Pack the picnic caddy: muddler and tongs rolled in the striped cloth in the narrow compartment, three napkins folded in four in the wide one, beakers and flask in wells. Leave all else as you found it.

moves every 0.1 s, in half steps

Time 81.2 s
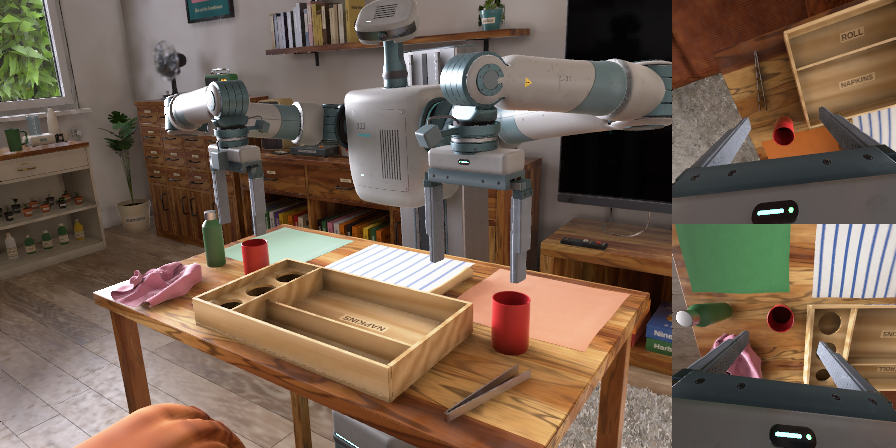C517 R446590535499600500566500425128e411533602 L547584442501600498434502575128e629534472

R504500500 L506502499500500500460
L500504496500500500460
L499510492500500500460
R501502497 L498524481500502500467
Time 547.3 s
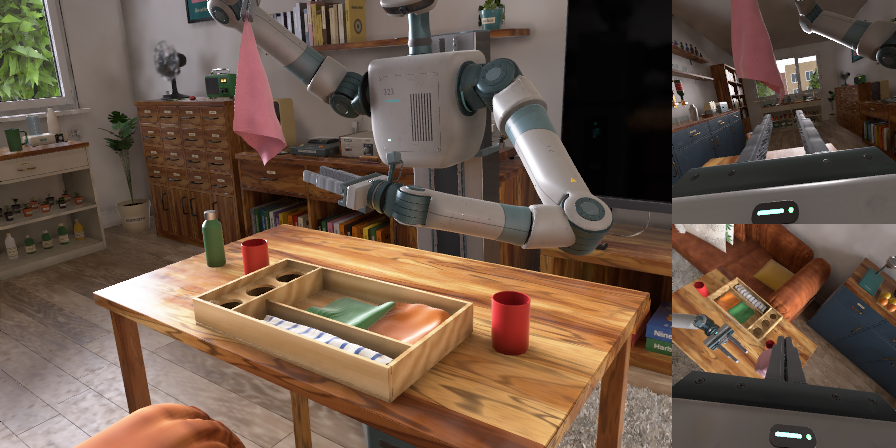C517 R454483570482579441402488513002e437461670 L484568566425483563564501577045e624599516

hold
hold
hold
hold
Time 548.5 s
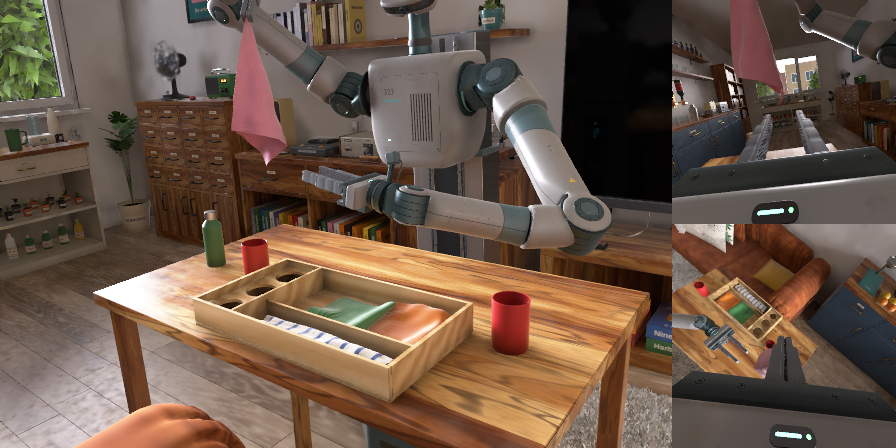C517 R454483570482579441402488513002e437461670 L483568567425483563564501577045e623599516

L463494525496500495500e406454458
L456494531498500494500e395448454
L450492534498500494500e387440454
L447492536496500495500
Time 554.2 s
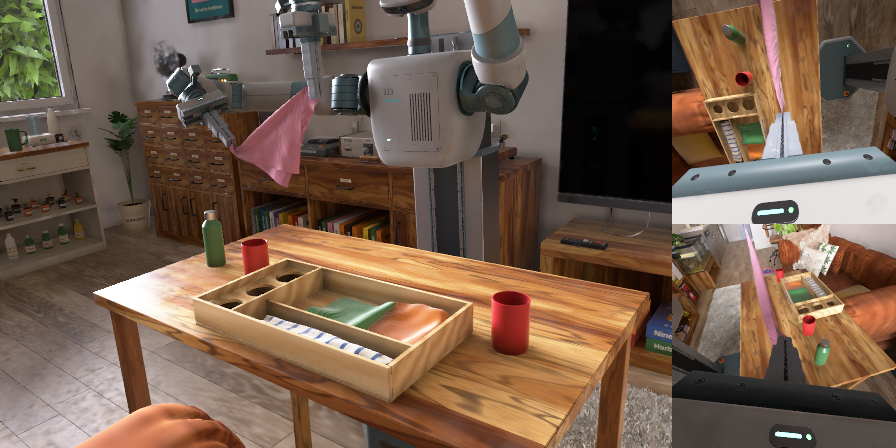C517 R432555606555554437418523448002e421527724 L489527564507600494564500577002e576448541

R513546497 L506488495485500481500
R510532497499496498500 L506492495490500488500
R507516496
L505498493
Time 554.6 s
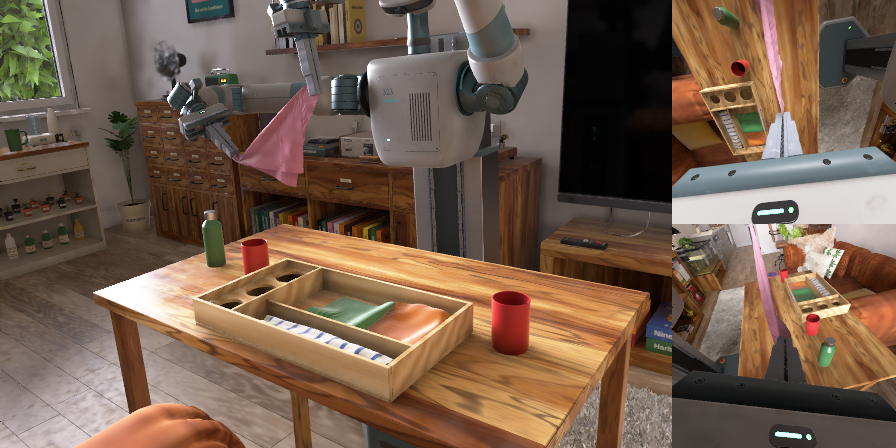C517 R433561605558552437420524445002e422529724 L489525564515598487564500577002e571447547

hold
hold
hold
hold
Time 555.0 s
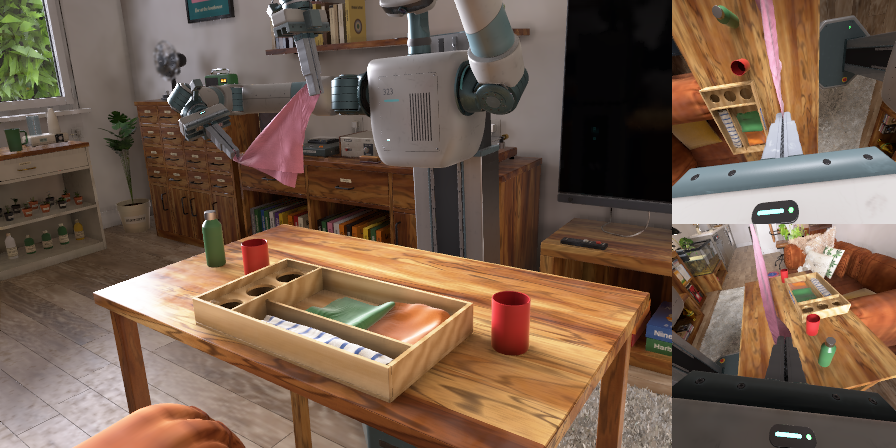C517 R433561605558552437420524445002e421529724 L489525564516598487564500577002e570447547

hold
hold
hold
hold
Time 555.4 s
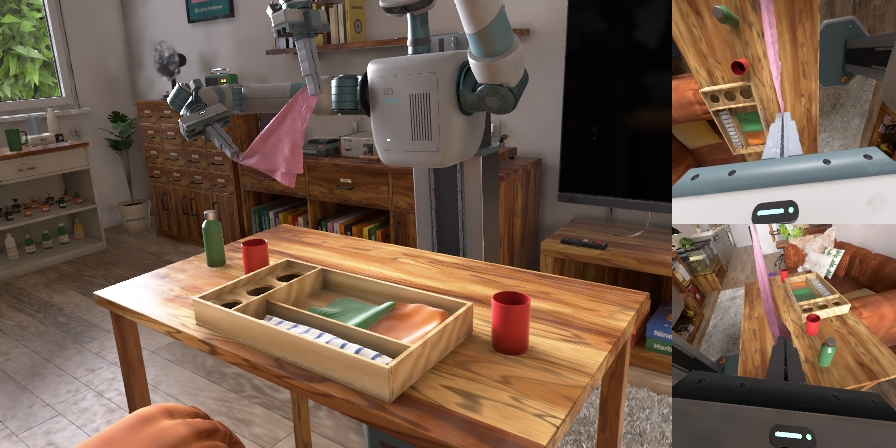C517 R433561605558552437420524445002e421529724 L489525564516598487564500577002e570447547

hold
R506506495
R512510493500498500500
R523520487497496500500
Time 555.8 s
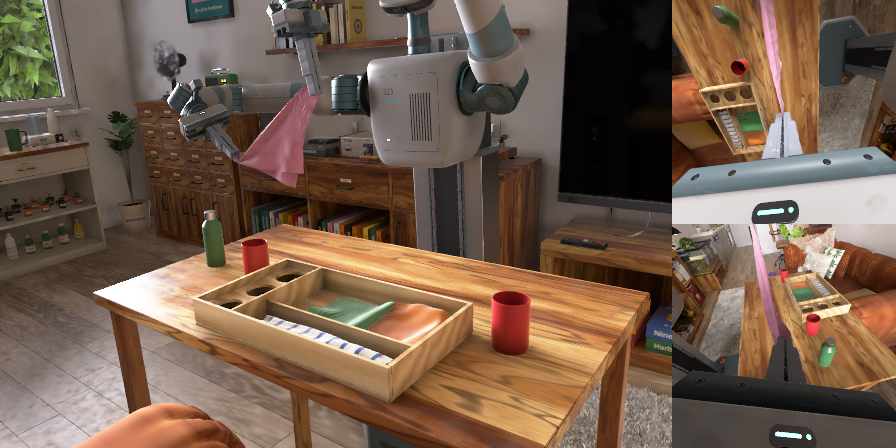C517 R434562605558551437420523445002e421529724 L489525564516598487564500577002e570447547

R533530480494494499500
R545542473494492499500e504512505
R554550465492490499500e500514497
R560554463492490499500e498516494
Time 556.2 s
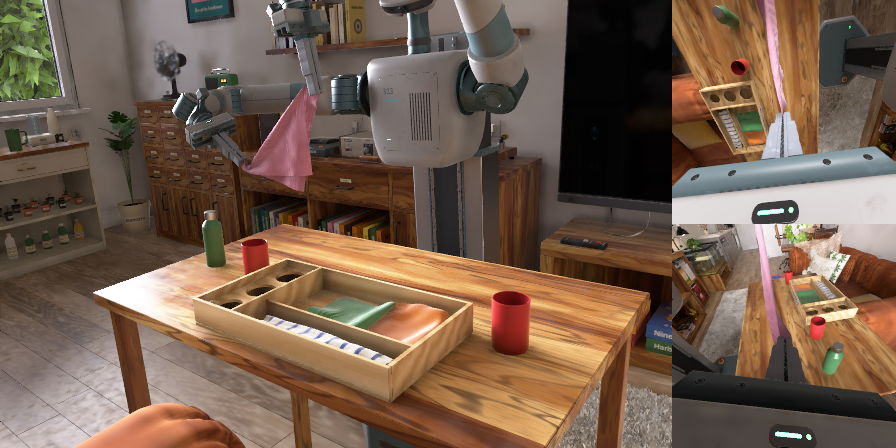C517 R439567601561549438422522441002e420530721 L489525564516598487564500577002e570446547

R562558462489488499500e495522494
R562558462489490499500e495522491
R560558463489490499500
R557554466492492499500
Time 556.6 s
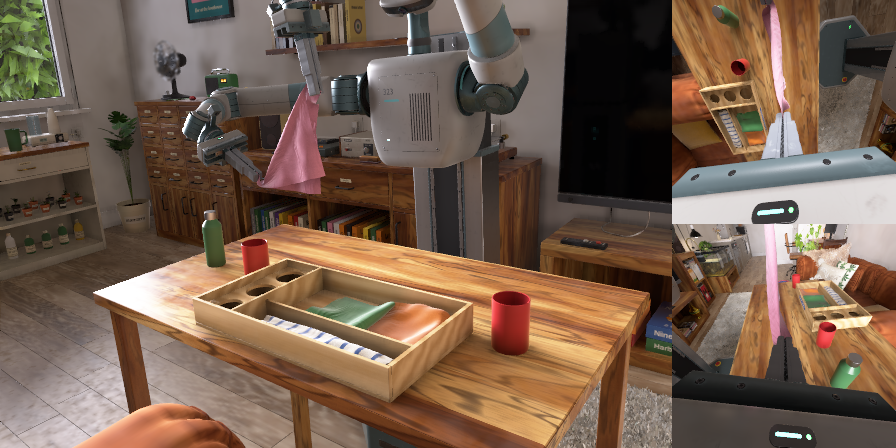C517 R449576595566543438427518434002e418532715 L489525563516598487564500577002e570447547

R551546471492492499500
R538534479
R524522485
hold
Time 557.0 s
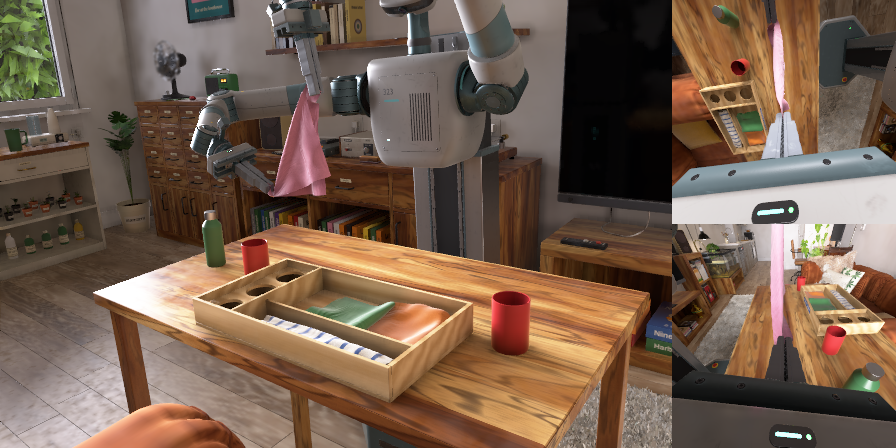C517 R455582592568540439429516431002e416534711 L489525563516598487564500577002e570447547

R509506495
hold
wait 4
R506506498
hold
